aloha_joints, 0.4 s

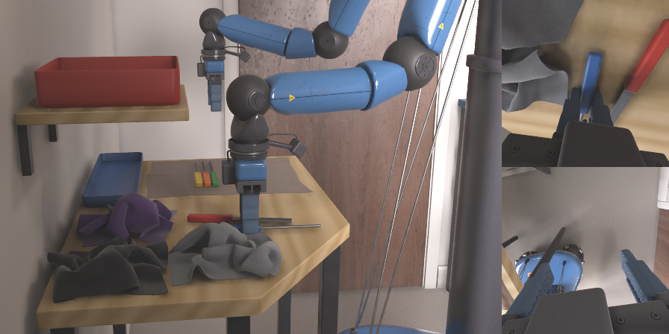R joints 22 17 87 0 -104 -22, 507 -386 106, 0 0 -100, 0 -100 0, 94. L joints 16 14 75 0 -89 -17, 505 334 15, 0 0 -100, -3 -100 0, 17. Torso joints 778. Base. Camera 638 1354 402, -13 -96 -27, -99 13 0
[0.272, 0.245, 1.315, 0.002, -1.559, -0.299, 0.18, 0.380, 0.303, 1.519, 0.000, -1.822, -0.380, 1.00, 0.778, 0.000, 0.000, 0.000]

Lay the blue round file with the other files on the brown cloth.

[0.272, 0.243, 1.332, 0.002, -1.575, -0.299, 0.11, 0.380, 0.302, 1.519, 0.000, -1.822, -0.380, 1.00, 0.778, 0.000, 0.000, 0.000]
